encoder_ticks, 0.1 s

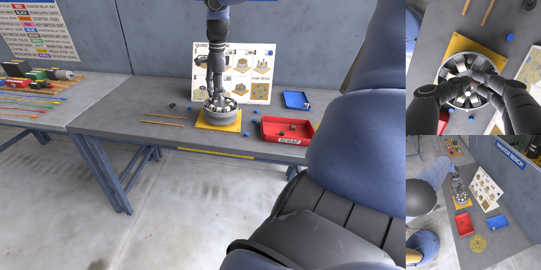R joints -12 129 7 113 -66 30 158, 606 -589 131, 3 -2 -100, 85 -52 3, 5, tips 0 -16 176, 15 6 176, -15 16 178. Torso joints 536. Base. Head -43 39. Camera 117 -66 482, 57 -53 -63, -68 -73 0
1914,3519,2125,3329,1300,2385,3842,5,0,-16,176,15,6,176,-15,16,178,536,0,0,2048,1560,2490

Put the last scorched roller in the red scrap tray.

1916,3522,2126,3325,1296,2391,3838,0,0,-8,173,15,4,176,-15,6,175,535,0,0,2048,1561,2490
